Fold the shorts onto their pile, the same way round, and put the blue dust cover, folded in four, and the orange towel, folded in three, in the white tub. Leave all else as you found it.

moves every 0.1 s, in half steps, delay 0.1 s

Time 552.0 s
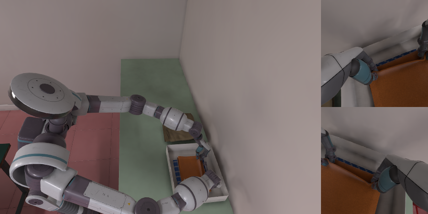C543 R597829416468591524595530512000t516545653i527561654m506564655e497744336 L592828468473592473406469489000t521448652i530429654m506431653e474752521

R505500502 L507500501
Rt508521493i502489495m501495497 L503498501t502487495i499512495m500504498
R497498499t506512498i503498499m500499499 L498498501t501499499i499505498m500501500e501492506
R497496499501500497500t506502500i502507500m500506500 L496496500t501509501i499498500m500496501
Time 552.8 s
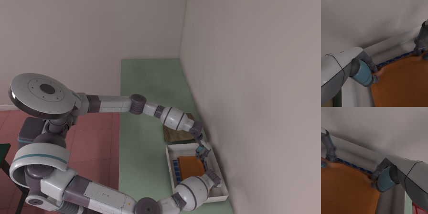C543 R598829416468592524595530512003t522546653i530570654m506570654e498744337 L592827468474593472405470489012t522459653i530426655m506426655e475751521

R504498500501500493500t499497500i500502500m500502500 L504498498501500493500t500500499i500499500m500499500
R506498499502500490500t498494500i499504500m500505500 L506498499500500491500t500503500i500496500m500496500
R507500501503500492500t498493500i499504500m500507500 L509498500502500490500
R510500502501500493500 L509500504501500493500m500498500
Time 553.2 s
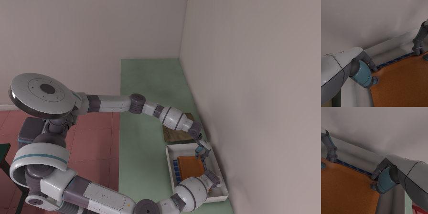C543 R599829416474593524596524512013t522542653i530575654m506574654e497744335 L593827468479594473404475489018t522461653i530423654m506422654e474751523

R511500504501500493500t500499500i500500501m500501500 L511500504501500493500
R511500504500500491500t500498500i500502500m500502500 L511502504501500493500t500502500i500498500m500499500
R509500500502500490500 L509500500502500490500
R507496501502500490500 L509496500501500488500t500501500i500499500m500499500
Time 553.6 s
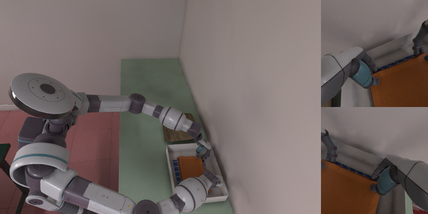C543 R602829416479595525597519512020t521538653i530578655m506579654e497745334 L596827469484595474403481488023t521463653i530421654m506421654e473752523

R504492500502502490500 L504492500501500488500
R503488501502500490500 L502490499501500493500
R502488499501500493500 L500490500502500495500
R502490499500500496500 L502490499500500496500
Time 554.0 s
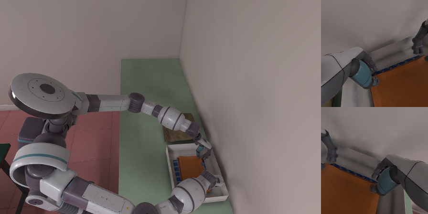C543 R603827416486596526599512512023t521536653i530580654m506580655e496745331 L597825468491596475401488488024t521464653i530420654m506420654e472752526

R501490502501500497500e501488493 L500490500500500496500
R501490502501500497500 L500490500500500496500
R500488500500500496500 L501488502
R499488498 L500488500501500497500
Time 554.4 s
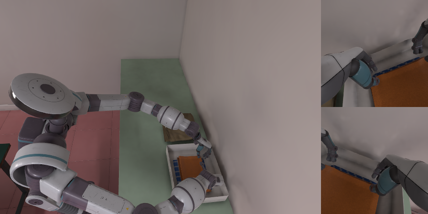C543 R603825416488596526599509512023t521536653i530580654m506580655e496743329 L598823469494597475401491488024t521464653i530420654m506420654e471752528

R501486497501500497500 L499488498500500496500
R502488499501500497500 L499490498
R500488500501500497500 L501490502501500497500
R499490503501500497500 L501490502
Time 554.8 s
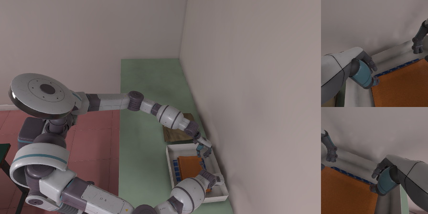C543 R603822416491596526599506512023t521536653i530580654m506580655e496742328 L598821468496597475401493488024t521464653i530420654m506420654e470751529

L500494500
hold
hold
hold
R499490498t500499500i500501500m500501500 L498490501t500501500m500499500e500488504
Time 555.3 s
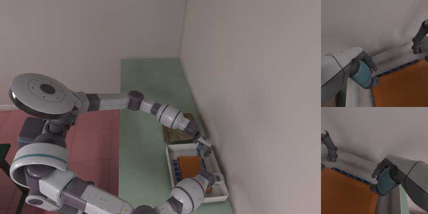C543 R603821416491596527599505512023t521536653i530580654m506580655e495741327 L598820469497597476401494488024t521464653i530420654m506420654e470751530

R497478499t500498500i500502500 L498478501i500499500m500498500
R496464497m500502500 L496462502499500498500t500502500i500498500
R491462496t500498500 L489460501
R488452495t500497500i500502500m500502500 L487452502t500503500i500497500m500498500
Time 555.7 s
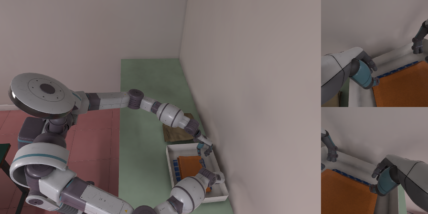C543 R603817416492596527599505512026t521535653i530581654m506581655e495739325 L597815469498597475401494488026t521465653i530419654m506419655e470748532

R488446495t500498500e496470475 L488448504t500501500i500499500
R485450492t500496500i500505500m500504500e497470477 L486450503t500504500i500496500m500496500
R482454491499498503500t501499500i500502500m500502500e495474476 L481452503499500503500t500501500i500499500m500499500
R479454490500498504500t501496500i500504500m500504500e495476476 L478454505t500504500i500496500m500496500
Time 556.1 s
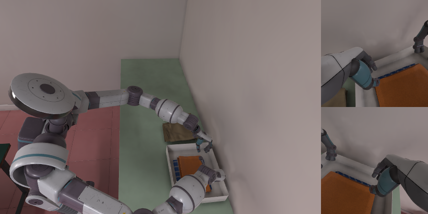C543 R600806415492596527599505512031t521532653i530584654m505584655e494734320 L594805469498597475401495488031t521468653i530416654m506416655e468744536

R478458487500500504500t500499500i500501500m500501500e492478475 L474458506500500504500t500501500i500499500m500499500
R475458486500500504500t500496500i500504500m500504500e490478471 L472460507500500504500t500504500i500496500m500496500
R472458485500500504500t500498500i500501500m500501500e490478471 L470458508498500505500t501501500i500499500m500499500
R470468484t500495500i500504500m500504500e487482471 L465468506498500505500t501504500i500496500m500496500
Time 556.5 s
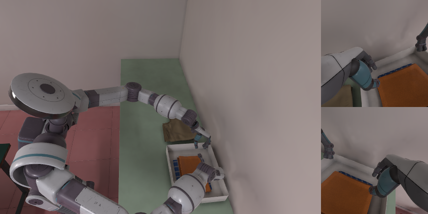C543 R595796412489596527599507512038t521529653i530587654m505587655e493729314 L589795471496597475401493487037t521470653i530413654m506413655e466740542

R470464486500500504500t500498500i500501500m500501500 L466464508500500504500t500501500i500499500m500499500
R467466483t500496500i500504500m500504500 L465466506t500505500i500496500m500496500
R462474483t500499500i500501500m500501500 L462472508500500504500t500502500i500499500m500499500e482482527
R464474482499498503500t500496500i500504500m500504500 L459474507t500505500i500496500m500496500e480482528
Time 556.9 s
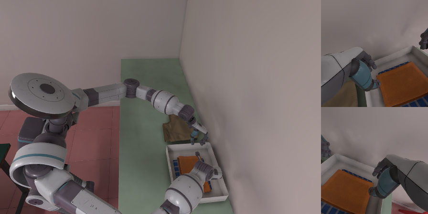C543 R588789409487596526599510512045t521525653i530591654m505590655e489725308 L581787472494597475401490487043t521474653i530410654m505410655e462737547

R462472481500498504500t500499500i500501500m500501500 L457472508499500503500t500501500i500499500m500499500e477484530
R459476480500500504500t500496500i500504500m500504500 L455478509499502503500t500504500i500496500m500496500e477488530
R456480480t500499500i500501500m500501500 L454480510500502504500t500501500i500499500m500499500
R457480481499500503500t500496500i500504500m500504500 L454480507t500504500i500496500m500496500
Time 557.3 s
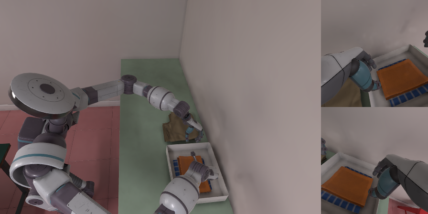C543 R579784405485595526599512512051t521523653i530594654m505594655e485722300 L572782474492596475401489487050t521477653i530407655m505407655e457733554

R462484483t500499500i500501500m500501500 L458482505499500503500t500501500i500499500m500499500
R469490487499498503500t500496500i500504500m500504500 L467490505t500504500i500496500m500496500
R479494488t500493500i500506500m500506500e491490487 L478494505499500503500t500507500i500494500m500494500
R491496496499500503500t501490500i500509500m500509500 L490496503t500510500i500491500m500491500
